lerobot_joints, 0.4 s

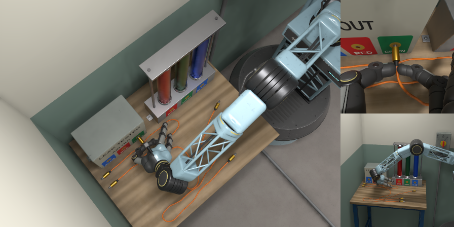R joints -6 66 -5 66 135 -66 36, 882 -149 43, -8 -71 -70, -99 11 0, 0, tips 0 -14 158, 30 112 168, 0 9 160, -30 107 170. Torso joints 472. Base. Camera 993 138 1448, -19 -22 -96, -76 65 0
{"j1.pos": -5.8, "j2.pos": 66.4, "j3.pos": -4.9, "j4.pos": 65.6, "j5.pos": 135.0, "j6.pos": -66.1, "j7.pos": 35.7, "grip.pos": 0, "thumb_x.pos": 0.0, "thumb_y.pos": -13.9, "thumb_z.pos": 158.1, "index_x.pos": 30.3, "index_y.pos": 111.6, "index_z.pos": 167.7, "middle_x.pos": 0.0, "middle_y.pos": 9.1, "middle_z.pos": 160.1, "ring_x.pos": -30.3, "ring_y.pos": 107.1, "ring_z.pos": 170.2, "t1.pos": 471.7, "forward.pos": 0.0, "left.pos": 0.0, "turn_left.pos": 0.0}

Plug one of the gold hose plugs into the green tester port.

{"j1.pos": -5.1, "j2.pos": 66.3, "j3.pos": -4.9, "j4.pos": 65.9, "j5.pos": 134.7, "j6.pos": -65.5, "j7.pos": 35.4, "grip.pos": 0, "thumb_x.pos": 0.0, "thumb_y.pos": -8.8, "thumb_z.pos": 156.0, "index_x.pos": 30.3, "index_y.pos": 115.7, "index_z.pos": 164.4, "middle_x.pos": 0.0, "middle_y.pos": 2.4, "middle_z.pos": 156.9, "ring_x.pos": -30.3, "ring_y.pos": 112.0, "ring_z.pos": 167.4, "t1.pos": 471.8, "forward.pos": 0.0, "left.pos": 0.0, "turn_left.pos": 0.1}
